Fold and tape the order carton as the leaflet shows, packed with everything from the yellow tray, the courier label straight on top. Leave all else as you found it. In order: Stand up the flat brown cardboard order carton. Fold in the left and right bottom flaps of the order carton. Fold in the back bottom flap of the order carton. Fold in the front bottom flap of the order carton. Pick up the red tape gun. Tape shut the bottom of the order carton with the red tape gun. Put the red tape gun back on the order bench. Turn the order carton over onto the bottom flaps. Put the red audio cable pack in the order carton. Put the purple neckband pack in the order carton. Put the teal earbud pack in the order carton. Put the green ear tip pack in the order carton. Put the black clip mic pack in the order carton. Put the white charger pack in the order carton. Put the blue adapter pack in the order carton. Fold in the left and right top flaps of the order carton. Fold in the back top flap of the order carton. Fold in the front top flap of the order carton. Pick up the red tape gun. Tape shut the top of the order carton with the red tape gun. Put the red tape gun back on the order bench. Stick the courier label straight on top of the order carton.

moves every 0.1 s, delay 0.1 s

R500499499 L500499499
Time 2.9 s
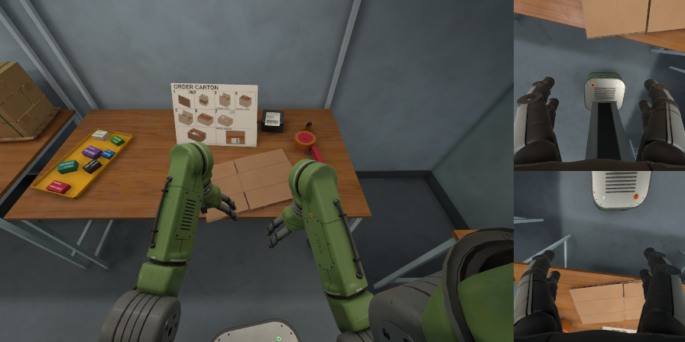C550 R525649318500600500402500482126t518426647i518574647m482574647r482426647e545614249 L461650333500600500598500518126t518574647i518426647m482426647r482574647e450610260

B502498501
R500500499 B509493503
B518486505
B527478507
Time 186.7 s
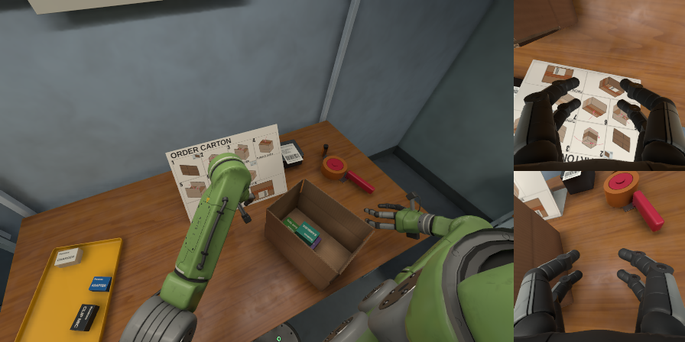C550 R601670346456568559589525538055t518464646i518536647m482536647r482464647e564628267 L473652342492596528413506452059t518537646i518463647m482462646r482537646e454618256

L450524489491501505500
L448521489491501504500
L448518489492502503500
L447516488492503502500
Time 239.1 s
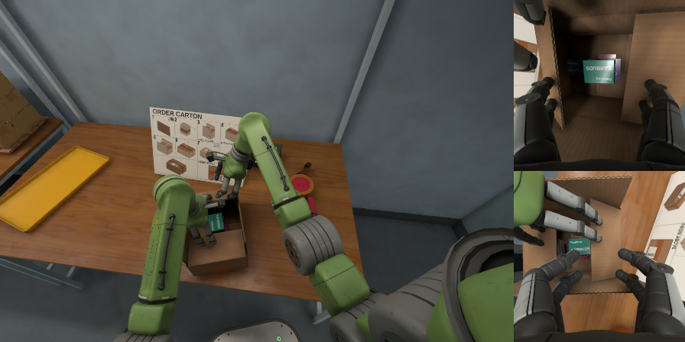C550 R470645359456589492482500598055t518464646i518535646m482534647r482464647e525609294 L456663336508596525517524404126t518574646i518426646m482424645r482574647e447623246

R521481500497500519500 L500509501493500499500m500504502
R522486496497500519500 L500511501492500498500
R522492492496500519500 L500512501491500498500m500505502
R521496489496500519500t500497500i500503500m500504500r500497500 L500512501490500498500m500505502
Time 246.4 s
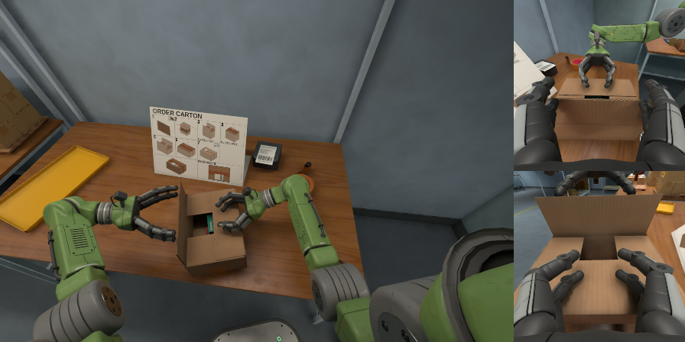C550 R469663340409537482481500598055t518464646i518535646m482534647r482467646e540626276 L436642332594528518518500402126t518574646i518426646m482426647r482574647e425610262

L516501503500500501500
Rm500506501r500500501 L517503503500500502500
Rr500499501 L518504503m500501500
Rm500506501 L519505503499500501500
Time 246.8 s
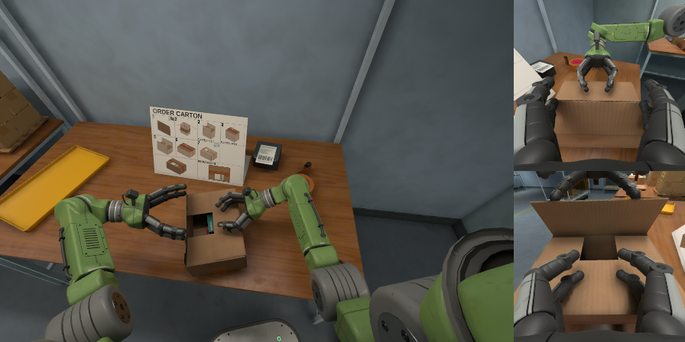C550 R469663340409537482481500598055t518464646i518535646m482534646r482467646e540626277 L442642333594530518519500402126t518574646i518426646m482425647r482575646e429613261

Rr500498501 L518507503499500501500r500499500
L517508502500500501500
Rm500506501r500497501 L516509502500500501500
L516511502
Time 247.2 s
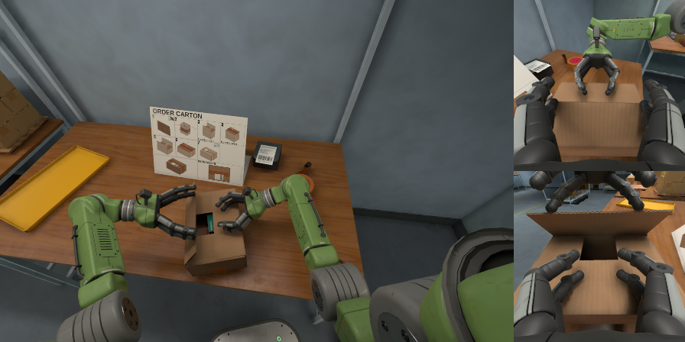C550 R469663340409537482481500598055t518464646i518535646m482535646r482467646e540626277 L449645335593532517518500402126t518574646i518426646m482425646r482575646e432615259

Rr500496501 L519513503500500499500m500502501r500498501
L522518503500500498500
L524524503
Rr500495501 L523528503m500503501
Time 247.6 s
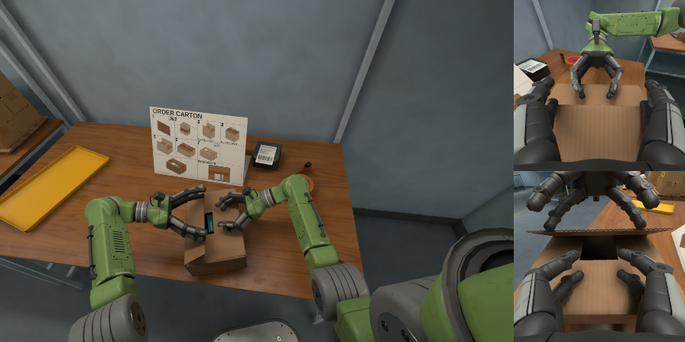C550 R469663340409537482481500598055t518464646i518535646m482536647r482467646e540626277 L456651336593531517518500402126t518574646i518426646m482425646r482575646e434619258

L519528503m500503501r500498501
Rr500494501 L514524502m500503501r500498501
L509518501
Rm500504500r500494501 L505511500
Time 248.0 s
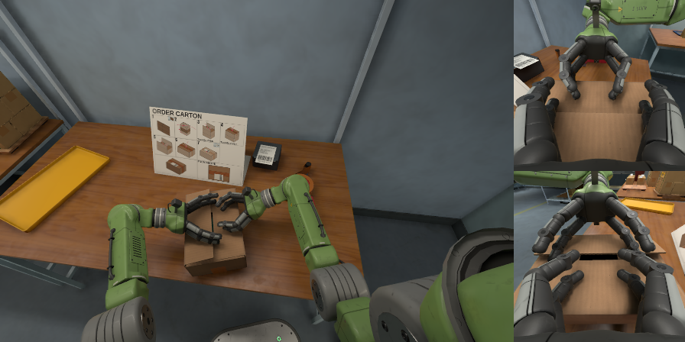C550 R469663340409537482481500598055t518464646i518535646m482536647r482466646e539626277 L464661337594531517518500402126t518574646i518426646m482426647r482574647e436623259

Rr500493501
hold
hold
R514500501505496496500t500505500i500496500m500496500r500501500 Lm500501500
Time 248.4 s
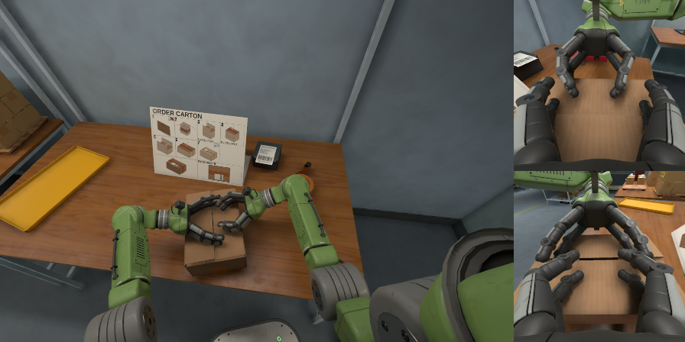C550 R469663340409537482481500598055t518464646i518535646m482537647r482466646e539626277 L465663338593531517518500402126t518574646i518426646m482427647r482574646e436624259

R526496505509491491500m500495500r500502500 Lr500497501
R531494509511489490500r500504500 Lm500500501
R530494511512489490500i500498500r500503500 Lt500496500i500504500m500503500r500495500
R529496511512489491500t500507499i500490498m500490498r500510498 Lt500491500i500509500m500509500r500491500
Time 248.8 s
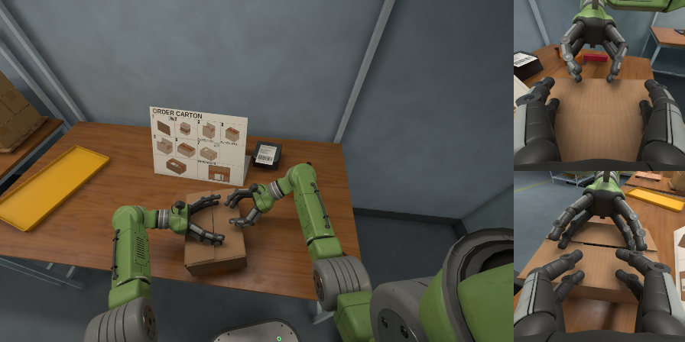C550 R479661343416550477469490594047t518469646i518532646m482533647r482468647e540623280 L465663338593531518518500402126t518574646i518426646m482427647r482574646e436624259

R528498510512489491500t501500500i500499500m500498500r500501500 Lt500488500i500512500m500511500r500487501
R526500510512489491500 Lt500489500i500512500m500513500r500485501
R525502511513489491500t500497501r500496501 Lt500492500i500512500m500515501r500484502
R525504511513489492500 Lt500495500i500512500m500515501r500484502
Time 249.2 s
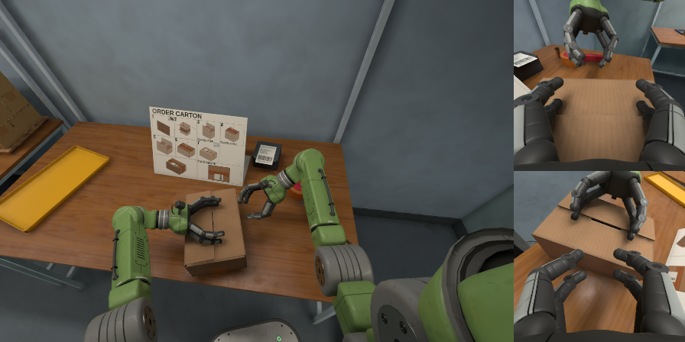C550 R491662347428564475452479585043t519470646i518529646m482530647r482471646e541620285 L465663338593531518519500402103t518560647i518441647m482433645r482568645e436624258

R524505510512489492500i500501500 Lt500496500i500512500m500516502r500484502
R523507509512489492500 Lt500496500i500512500m500516502r500484502
R524508509512489492500 Lt500495500i500511500m500516501r500484501
R524508509512488492500e502506506 Lt500494500i500505500m500515501r500485501e500500500
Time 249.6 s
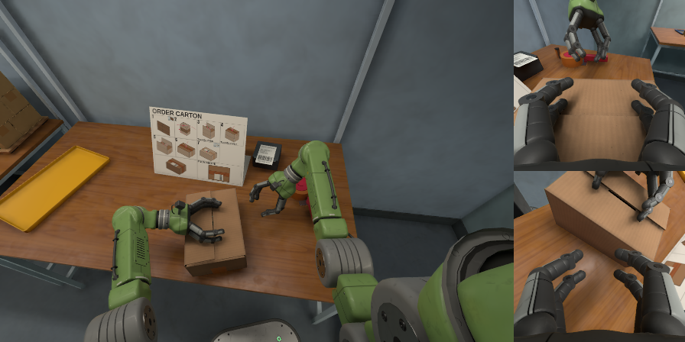C550 R502665351440577477436471571045t518469647i518530646m482531647r482470647e542619289 L465663338593531518519500402082t518554647i518456647m482442646r482560646e436624258

R524508509511488491500 Lt500493500i500504500m500514501r500485501
R524507508511488491500 Lt500493500m500514501r500485501
R525506507511488491500 Lt500493500m500514501r500485501
R526505507511489492500 Lt500494500m500513501r500486501
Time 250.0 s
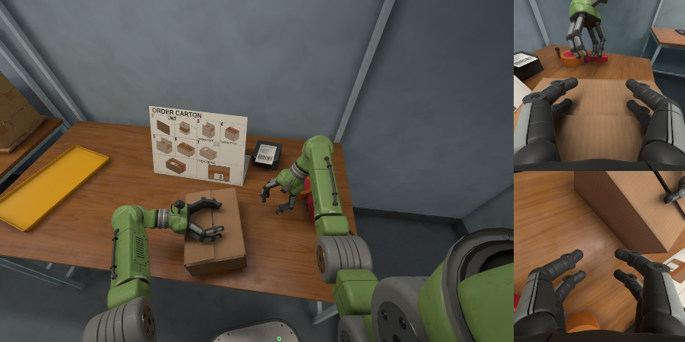C550 R515668356456588482419469550045t518469647i518530646m482531647r482469647e543620290 L465662338593531518519500402067t518544647i518461647m482450646r482552646e436623258

R526504506512489492500 Lt500494500i500501500m500512500r500486501
R526502505512489491500 Li500512499m500514500r500485500
R526501505511489490500 Lt500486498i500527494m500531496r500468496
R527501505511489490500 Lt500474493i500539486m500545488r500453488
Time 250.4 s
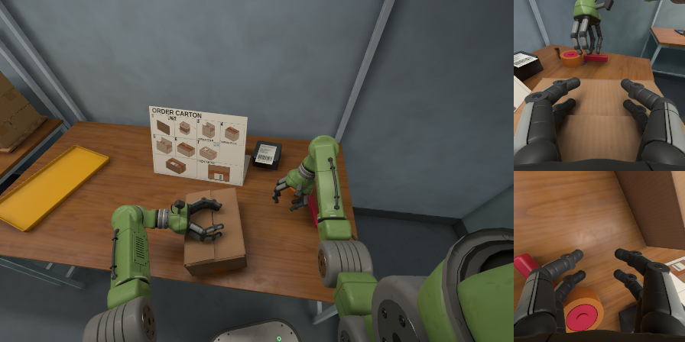C550 R525669359468594491410472533045t518469647i518530646m482531647r482469647e544623289 L465662338594531518518500402054t518538647i518468646m482456646r482545646e436623258

R527502504511489491500 Lt500503500i500489501m500501500r500498500
R526502504511489491500 Li500475506m500485503r500515503
R526501504512489490500 Lm500476505r500525505
R527501504512490489500 Lm500479503r500522503
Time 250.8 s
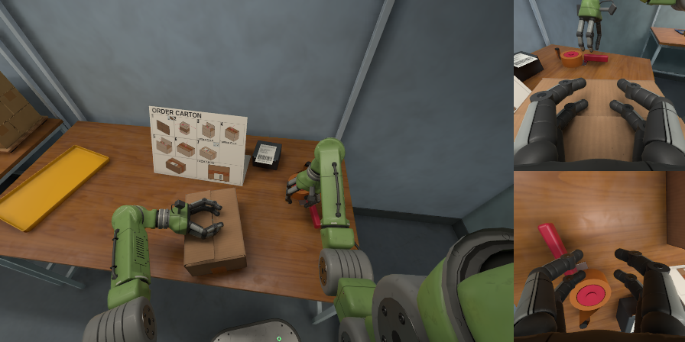C550 R537670361481598502403481513045t518469647i518530646m482531647r482469647e545627286 L465662338593531518519500402051t518536646i518468646m482472645r482528645e436623258

R527502504511490489500 Lm500482501r500519501
R527503505511489489500 Lm500486500r500517501
R525502504510490490500 Lm500489500
R515501502506494494500
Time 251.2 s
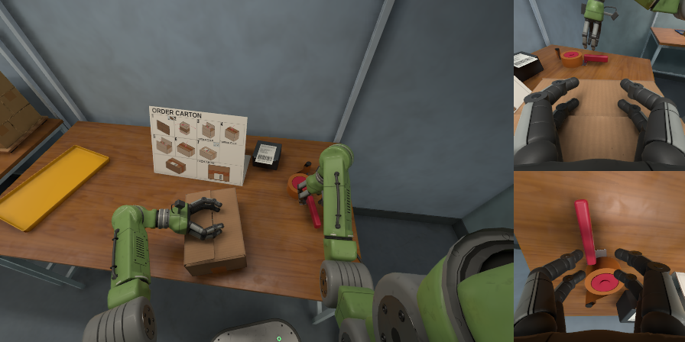C550 R549671364495598517400496495045t518469647i518530646m482531647r482469647e546633281 L465662338594531518519500402060t518538646i518462647m482458647r482539647e436623258

R505500500 Lm500493500
Lm500495500
hold
Lm500497499r500510499
hold
Lm500498499r500509499
R499500499 Lm500499500r500508500
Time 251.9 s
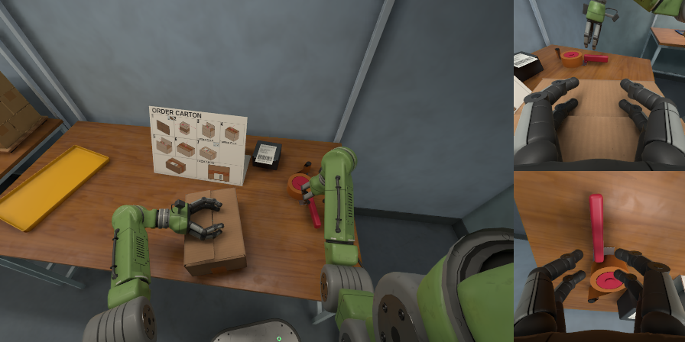C550 R552672364498598520400500492045t518469647i518530646m482531647r482469647e546634279 L465662338594531518519500402060t518538646i518462647m482458646r482541646e436623258

Lm500499500
Lm500501500r500507500
Lr500506500
Lm500502500
R500508499 Lm500503500r500505501
R501523499
R501531498 Lm500504500r500504501
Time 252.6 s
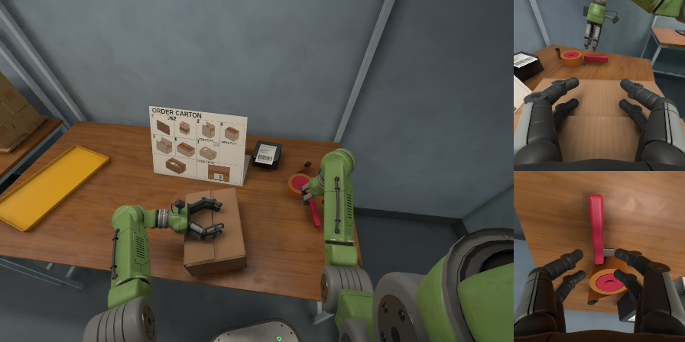C550 R552674364498598520400500492045t518469647i518530646m482531647r482469647e546635278 L465662338594531518519500402060t518538646i518462647m482459647r482540647e436623258

R501528498 Lm500504500
R500522499 Lm500504500r500503500
R499519500 Lm500505500
R499514499 Lr500502500
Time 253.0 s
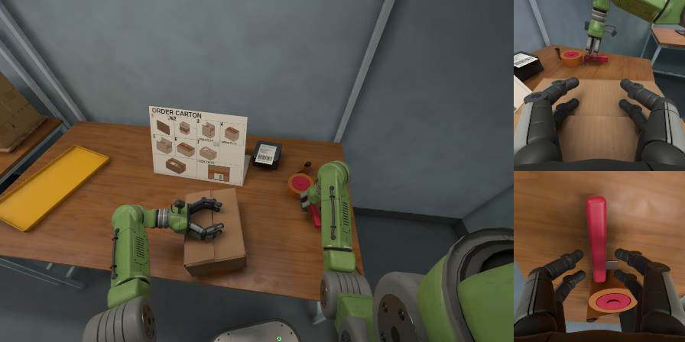C550 R552686364498598520400500492045t518469647i518530646m482531647r482469647e546638276 L465662338594531518519500402060t518538646i518462647m482460647r482541647e436623258

R500506499 Lm500505500
Lm500506500r500501500
hold
Rt500506500i500496500m500495500r500505500 Lr500501500
Lm500506500r500499500
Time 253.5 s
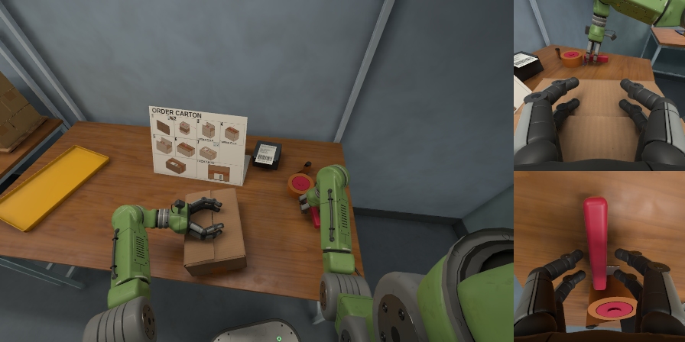C550 R552689364498598520400500492045t518469647i518530646m482531647r482469647e546638275 L465662338594531518519500402060t518538646i518462647m482460647r482541647e436623258

Rt500506500i500496500m500495500r500505500
Rt500506500i500496500m500495500r500505500 Lm500507500
Rt500506500i500496500m500495500r500505500 Lr500498500
Rt500506500i500496500m500495500r500505500
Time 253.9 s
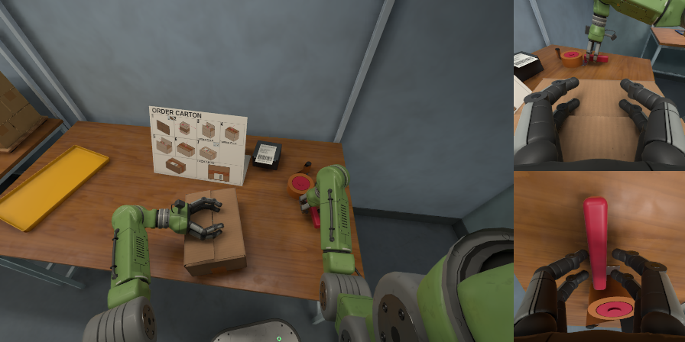C550 R552689364498598520400500492033t518477647i518526646m482525647r482475647e546638275 L465662338594531518519500402060t518538646i518462647m482461647r482541647e436623258

Rt500506500i500496501m500495500r500505500 Lr500497500
Rt500501500i500496501m500495500r500505500 Lm500507499
Ri500495500m500495500r500505500 Lr500496499
Ri500494500m500499500r500505500
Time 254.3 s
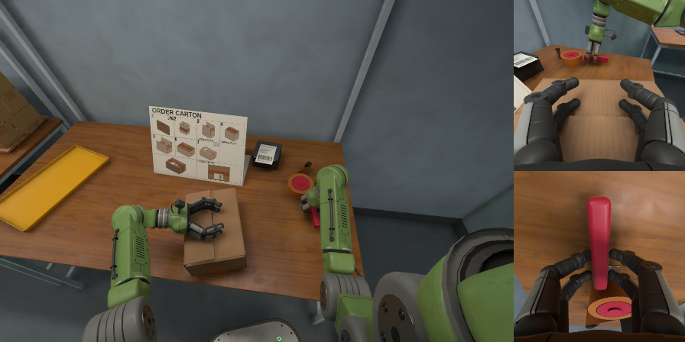C550 R552689364498598520400500492022t518483647i518521647m482519647r482481647e546638275 L465662338594531518519500402060t518538646i518462647m482462647r482540647e436623258

Ri500494500r500501500
Rt500502499i500498499m500497499r500502499 Lr500496500
Rt500513495i500483493m500481493r500518493
Rt500523489i500469483m500468483r500532483 Lr500495500
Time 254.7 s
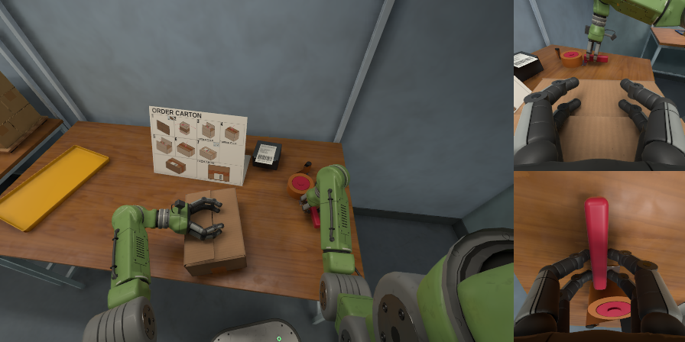C550 R552689364498598520400500492017t518483646i518517647m482517647r482483647e546638275 L465662338594531518519500402060t518538646i518462647m482463646r482540646e436623258

Rt500529485i500461476m500460476r500541475 Lm500505500
Rr500540475
Rr500539476 Lr500495500
hold
Lr500494500
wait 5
Lr500494500
R499498500 Lm500505500
Lr500493499
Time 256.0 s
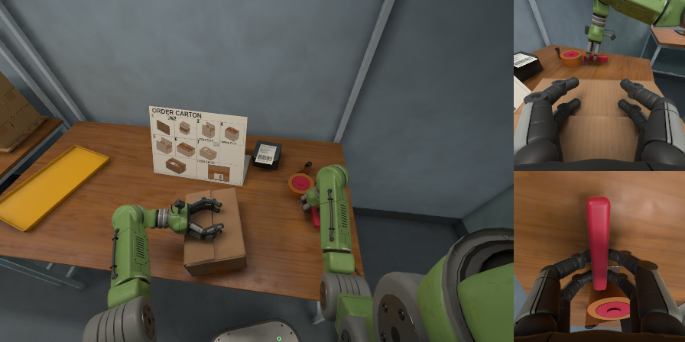C550 R552689364498598520400500492015t518485646i518516646m482516646r482485646e546638275 L465662338594531517518500402060t518538646i518462647m482462647r482539647e436623258

R500499500
hold
R498497500500501501500
R488485501497505505500 L500505498
R478473503493509510500 L500506498
